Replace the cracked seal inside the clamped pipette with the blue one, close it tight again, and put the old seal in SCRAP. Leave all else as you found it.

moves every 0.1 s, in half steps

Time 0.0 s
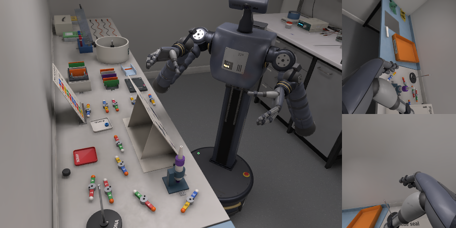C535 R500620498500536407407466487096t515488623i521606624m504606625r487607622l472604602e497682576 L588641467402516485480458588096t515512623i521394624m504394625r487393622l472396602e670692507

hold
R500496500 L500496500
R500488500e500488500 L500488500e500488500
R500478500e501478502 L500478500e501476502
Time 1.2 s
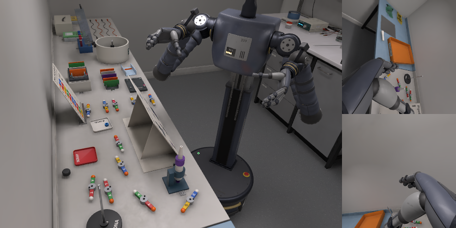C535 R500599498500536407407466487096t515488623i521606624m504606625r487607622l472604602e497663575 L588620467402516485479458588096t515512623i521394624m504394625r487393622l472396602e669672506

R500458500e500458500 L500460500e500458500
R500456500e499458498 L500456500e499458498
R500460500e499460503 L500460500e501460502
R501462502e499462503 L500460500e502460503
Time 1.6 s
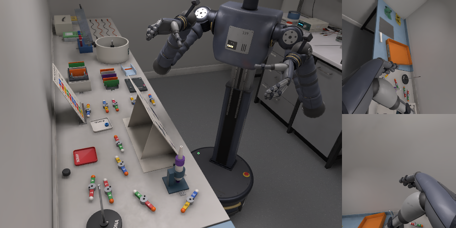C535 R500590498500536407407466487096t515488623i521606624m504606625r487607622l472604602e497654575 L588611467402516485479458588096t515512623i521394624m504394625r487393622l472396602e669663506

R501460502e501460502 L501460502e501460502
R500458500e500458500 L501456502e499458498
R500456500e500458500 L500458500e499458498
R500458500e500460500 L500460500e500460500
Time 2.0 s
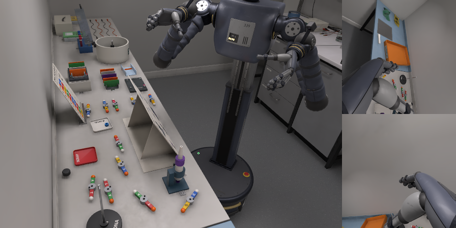C535 R500581498500536407407466487096t515488623i521606624m504606625r487607622l472604602e497645575 L588601467402516485479458588096t515512623i521394624m504394625r487393622l472396602e669654506

R500460500e500460500 L500460500e500460500
R500462500e501462502 L498460501e501460502
R498464501e502464506 L498464501e502462506
R499472503e501470512 L500472500e504470514
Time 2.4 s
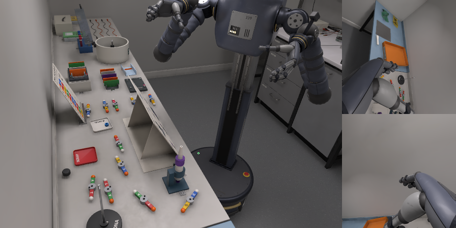C535 R500573498500536407407466487096t515488623i521606624m504606625r487607622l472604602e497636575 L588593467402516485480458588096t515512623i521394624m504394625r487393622l472396602e669646506

R501484502e501480509 L501484502e504482509
L501494502
hold
R499498498
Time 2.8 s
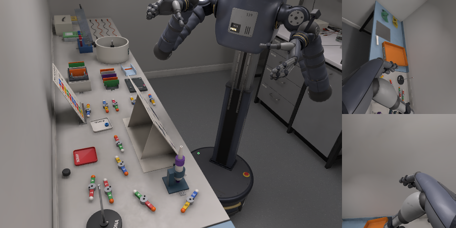C535 R500572498500536407407466487096t515488623i521606624m504606625r487607622l472604602e497634576 L588592467402516485480458588096t515512623i521394624m504394625r487393622l472396602e670643507

hold
hold
B501500500
B508500499
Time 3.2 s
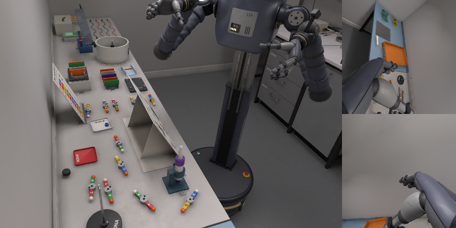C535 R500572498500536407407466487096t515488623i521606624m504606625r487607622l472604602e497634576 L588592467402516485480458588096t515512623i521394624m504394625r487393622l472396602e670643507

B519500496
B531500494
B542500492
B551500490
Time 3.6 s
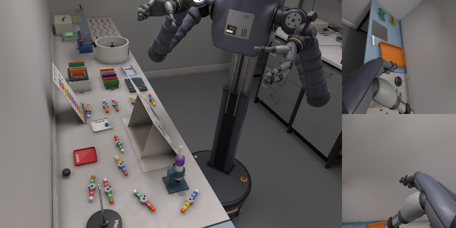C535 R491571488498536407407466489096t515488623i521606624m504606625r487607622l472604602e490634567 L578592455402516487481458589096t515512623i521394624m504394625r487393622l472396602e662643496

B558499488
B562499488
B565499489
B565499490
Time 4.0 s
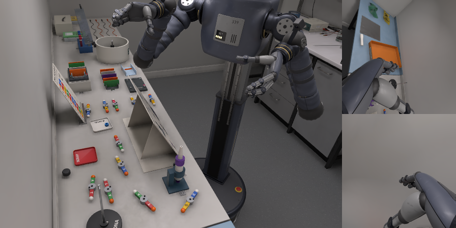C535 R472572469495536407406466492096t515488623i521606624m504606625r487607622l472604602e475634549 L558592433402516490484458589096t515512623i521394624m504394625r487393622l472396602e644643472

B563499489
B559499490
B552500491
B543500493
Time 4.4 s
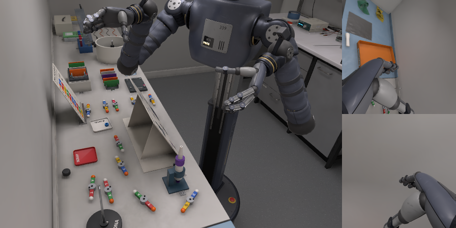C535 R454572451492536407406466494096t515488623i521606624m504606625r487607622l472604602e459634531 L539593413402516493487457590096t515512623i521394624m504394625r487393622l472396602e626643449

B533500493
B522500495
B510500498
hold
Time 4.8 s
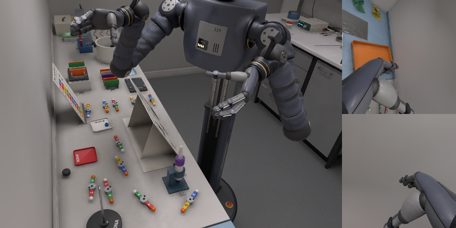C535 R448572446491536407406466496096t515488623i521606624m504606625r487607622l472604602e453634524 L533592407401516495488457590096t515512623i521394624m504394625r487393622l472396602e619643440

hold
hold
hold
hold
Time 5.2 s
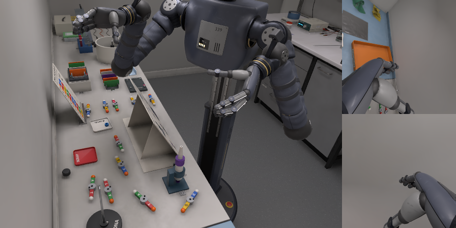C535 R449572447491536407406466496096t515488623i521606624m504606625r487607622l472604602e453634525 L534592408401516494488458590096t515512623i521394624m504394625r487393622l472396602e619643440

hold
L500500500
hold
hold
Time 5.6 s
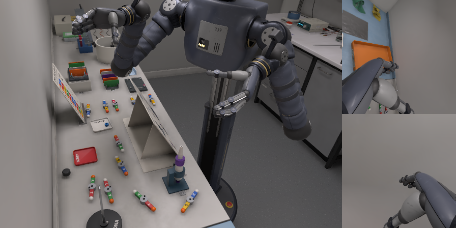C535 R449572447491536407406466496096t515488623i521606624m504606625r487607622l472604602e453634525 L534592408401516494488458590096t515512623i521394624m504394625r487393622l472396602e619643440

hold
hold
Li501500500m501500500r500516501l500505502
Li502500500r500543492l502529507
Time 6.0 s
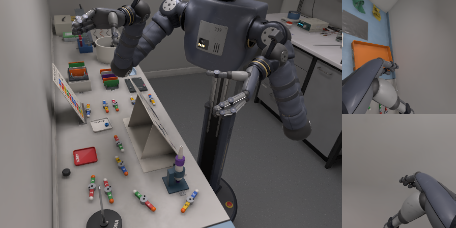C535 R449572447491536407406466496096t515488623i521606624m504606625r487607622l472604602e453634525 L534592408401516494488458590096t515512623i522395624m504394625r487402622l472399604e619643440

Lm502500500r502563465l506558492
Li502500500r503549448l507559464
Lr503524456l505535455
Lr501504479l502509465
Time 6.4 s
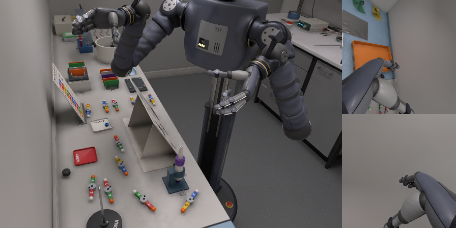C535 R449572447491536407406466496096t515488623i521606624m504606625r487607622l472604602e453634525 L534592408401516494488458590096t515512623i524395624m506394625r490460572l479462569e619643440

Ll500499486
Lr500499496l500499494
Lr500500498l500500498
Ri501500500m501500500r500484501l500495502 Lr500500498
